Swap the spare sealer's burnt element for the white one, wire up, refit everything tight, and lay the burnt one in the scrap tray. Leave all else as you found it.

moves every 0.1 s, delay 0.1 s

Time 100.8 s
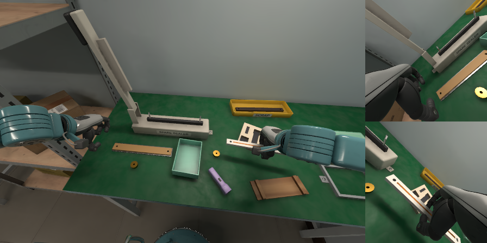C548 R564605317507600498523500597008t518530607i518562608m506544563e624554267 L432600319500600500490500401027t517482607i517425608m507456574e369536255

R451483520501497502500e463503544
R451483520501497502500t499503498
R451483520501497502500
R452487522500497501500
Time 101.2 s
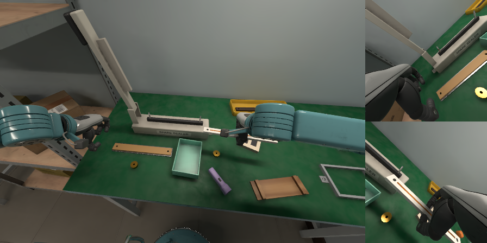C548 R543598325505600499519500598008t518530607i518562608m506545563e607555284 L432600319500600500490500401027t517482607i517425608m507456574e369536255

R452491524500497501500t500503498
R452495527501497502500e457497525
R453497528501497502500e458496521
R454499529501497502500e457497517
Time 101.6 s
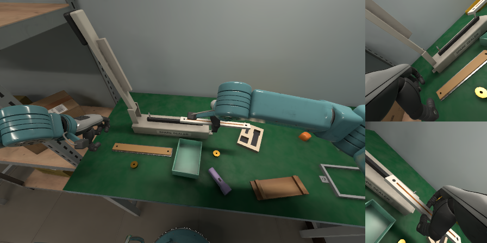C548 R525595335503600499515501599008t518531606i518562608m506545563e589554295 L432600319500600500490500401027t517482607i517425608m507456574e369537255

R454500529501497502500e456498514
R455501528501497502500t500504498e456498511
R457503525501498502500e458498507
R464506518
